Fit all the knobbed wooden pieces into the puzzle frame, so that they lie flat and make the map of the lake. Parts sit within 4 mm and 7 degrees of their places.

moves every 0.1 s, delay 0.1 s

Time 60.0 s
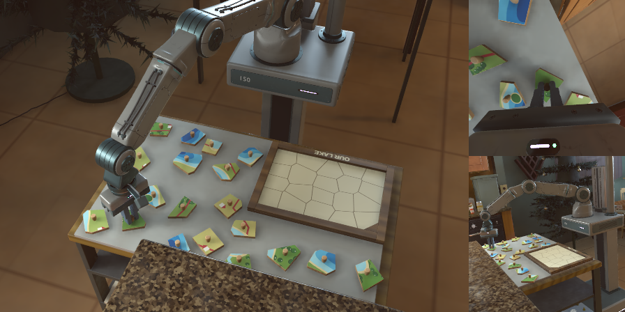C545 R435764445501600501430502428011e478667510

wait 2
R500495500
R501489500
R506483500500501500500
R514481500500504500500
R530482499500510500500
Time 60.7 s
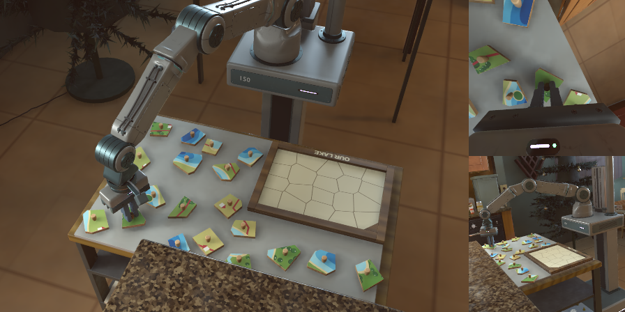C545 R437759445501600501429501429011e480661511

R547486498500516500500
R560492498500519500500
R566497498500521500500
R567500498501522500500
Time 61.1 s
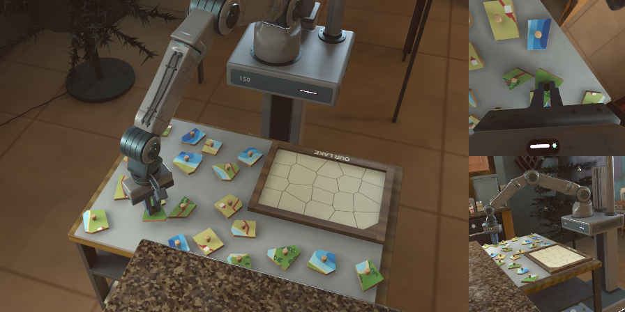C545 R457755445501600500415501448011e494647510

R567500498501522500500
R567500498500522500500
R567499498500522499500
R567500498500522499500
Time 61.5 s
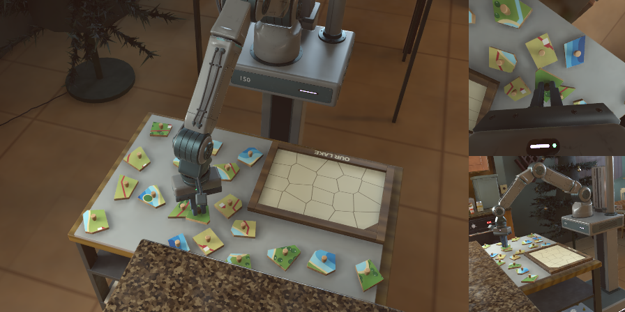C545 R486755445501600501403501477011e512639508

R567500498500521499500
R567500498500521500500
R568499498500522500500
R568500498501522500500
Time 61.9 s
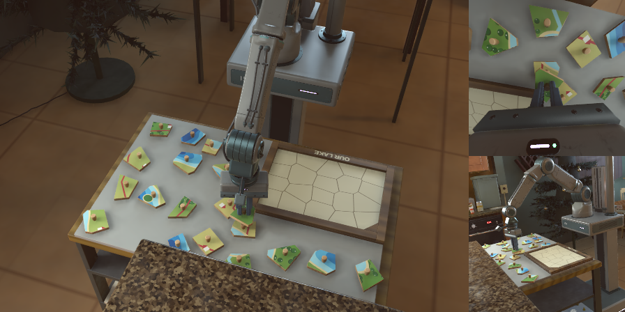C545 R514754445501600500400501509011e531636508

R567500498501522499500
R567500498500522499500
R567500498500522499500
R568500498500522500500e548507506
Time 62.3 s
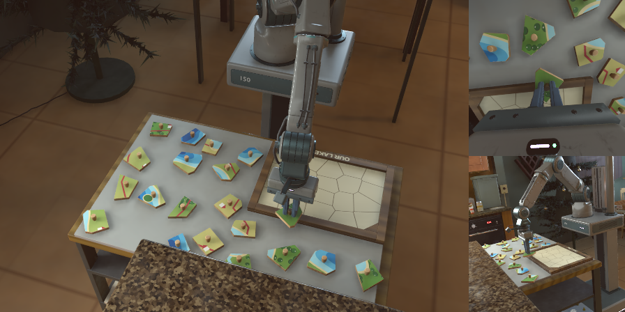C545 R546754444502600501410501544011e549637510

R567500498500522500500
R567501498500522499500
R564504498500521499500
R554509498500517499500
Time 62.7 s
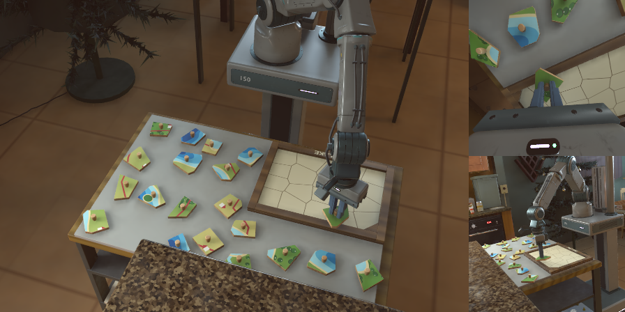C545 R570755445502600501426501567011e567642513

R541512499500513500500
R522511499500508500500
R509507499
R501504499
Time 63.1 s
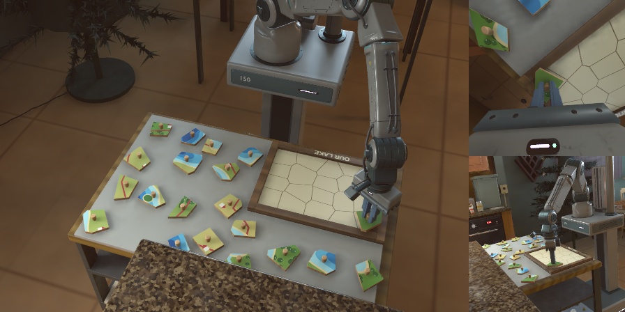C545 R585759444501600501438500578011e575647513

R500502500
hold
hold
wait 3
R499501502500501500500
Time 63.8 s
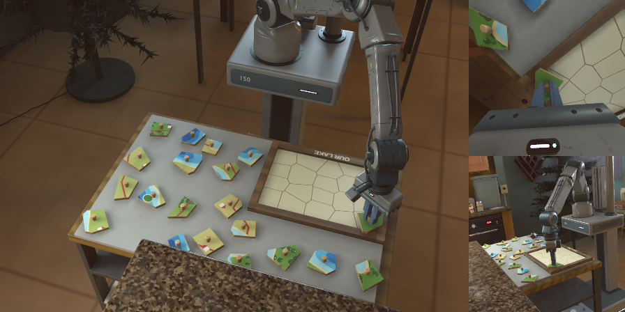C545 R585760444502600500438501578011e575648513

R498501503
R498501505
R498500507
R498499508501501501500
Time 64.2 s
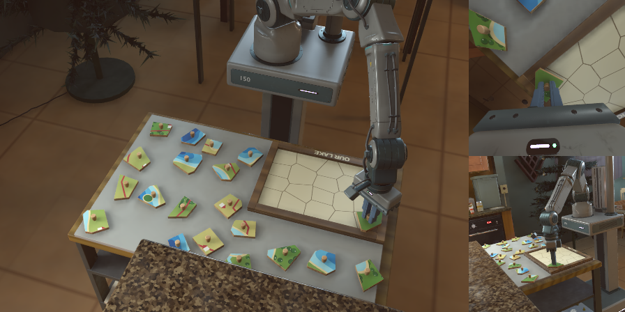C545 R585760446502600500438501579011e575646514

R498498507
R499498505500501501500
R499499503
R499500501
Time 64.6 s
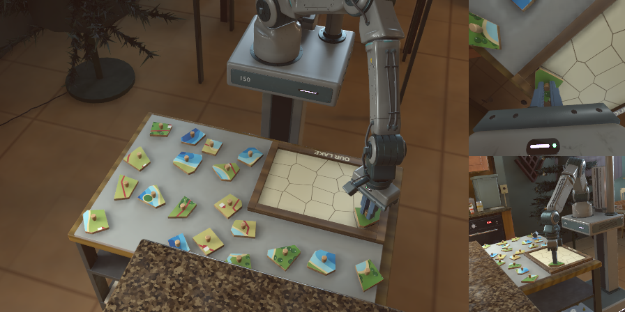C545 R584760448500600500439500579011e575645516

R499502500
R500504500
R500505500
R500504499
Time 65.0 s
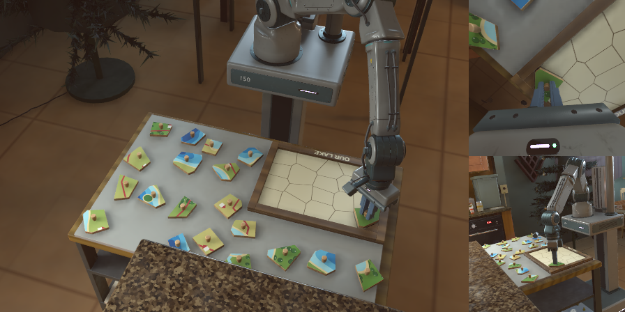C545 R584761448500600500439500579011e575646515

R500504499
hold
hold
hold
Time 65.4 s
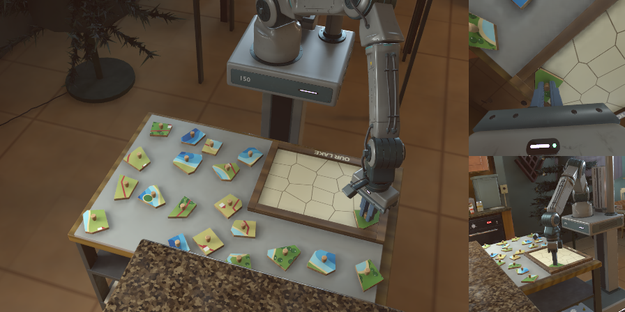C545 R584762448500600500439500579011e575646515

R500500500500500500519
hold
hold
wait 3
R500496500
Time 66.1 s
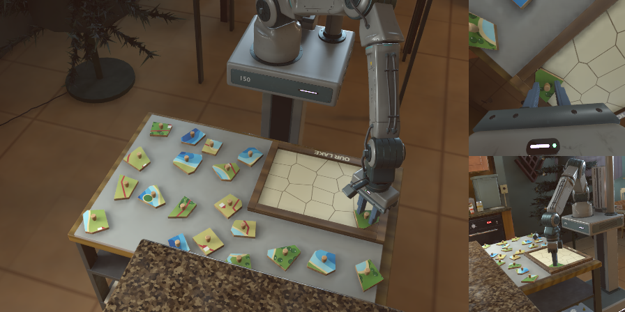C545 R584762448500600500439500579030e576646515

R499492500
R494486498500499500500
R486484495500497500500
R469485488500493500500
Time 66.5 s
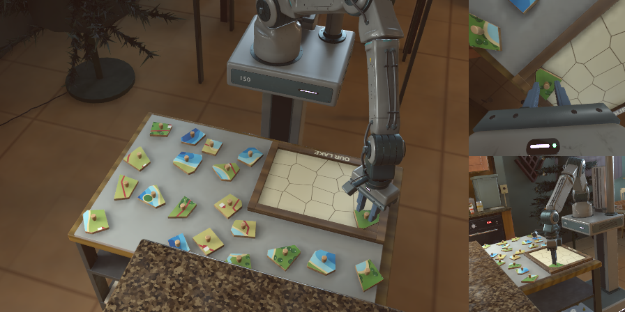C545 R582757447500600500438500578030e573643515

R452489482500488500500
R438494477500485500500
R433498475500484500500
R431500474500484500500e459511480
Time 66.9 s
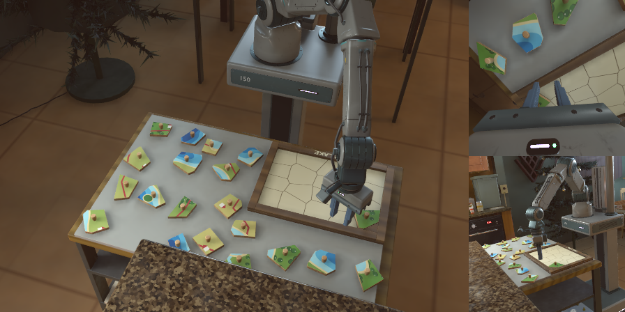C545 R555754436500600500422500562030e559643508

R431500474500484500500e459515480
R431500474500483500500
R431500474500483500500
R431502475500484500500
